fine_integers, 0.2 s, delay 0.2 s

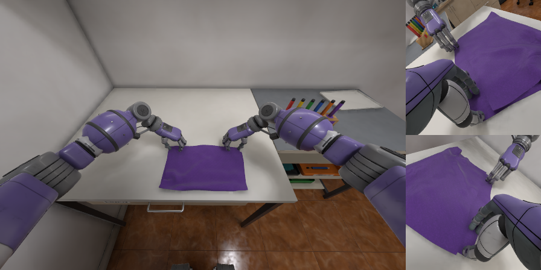R 528 -143 816, -1 0 -100, 1 100 0, 32, tips 15 23 125, 21 70 126, 4 70 125, -12 71 122. L 527 131 816, -1 0 -100, 1 100 0, 32, tips 15 -23 124, 24 -70 125, 6 -70 125, -10 -40 66. Base. Head 0 49. Camera 158 0 1327, 66 0 -75, 0 -100 0
52802,-14334,81579,-119,-31363,-58,3187,1474,2335,12470,2114,7010,12564,368,7033,12546,-1244,7096,12171,52743,13086,81575,-137,-31342,-23,3213,1518,-2318,12407,2412,-7029,12545,635,-7034,12510,-1009,-4015,6609,0,0,0,15,8503

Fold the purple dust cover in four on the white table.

52796,-14319,81264,-124,-31363,-50,2992,1522,2670,12419,2113,6718,12565,369,6788,12546,-1245,6842,12172,52744,13081,81212,-116,-31347,-31,3071,1527,-2497,12407,2359,-6750,12533,634,-6826,12499,-1037,-4016,6635,10,16,0,24,8503
